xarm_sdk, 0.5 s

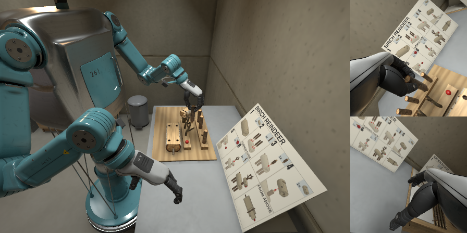R 452 -356 1056, 0 0 -100, 100 0 0, 96, tips 15 -12 123, 24 105 124, 6 106 125. L 490 96 1026, 5 0 -100, -100 8 -5, 12, tips 16 -33 124, 24 -60 125, 6 -60 125. Base. Camera 550 -574 1460, -17 79 -59, 97 22 1
right.set_servo_cartesian([451.7, -356.0, 1056.4, -180.0, 0.0, 90.0])
right.set_gripper_position(850)
right.move_thumb(15.1, -12.0, 123.1)
right.move_index(24.0, 105.4, 124.3)
right.move_middle(6.2, 106.3, 125.3)
left.set_servo_cartesian([489.8, 95.7, 1025.7, -176.9, 0.1, -94.5])
left.set_gripper_position(106)
left.move_thumb(15.6, -32.8, 124.1)
left.move_index(23.6, -59.7, 125.3)
left.move_middle(6.2, -59.8, 125.4)
base.move(0.0, 0.0, 0.0)

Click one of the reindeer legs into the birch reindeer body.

right.set_servo_cartesian([451.8, -356.1, 1056.4, -180.0, 0.0, 90.0])
right.move_index(23.4, 105.5, 124.3)
left.set_servo_cartesian([403.6, 30.4, 1004.1, -177.4, -0.3, -94.5])
left.set_gripper_position(0)
left.move_thumb(17.3, -46.3, 120.1)
left.move_index(22.1, -52.5, 123.2)
left.move_middle(6.0, -52.9, 122.5)
base.move(-0.3, 0.1, 0.0)
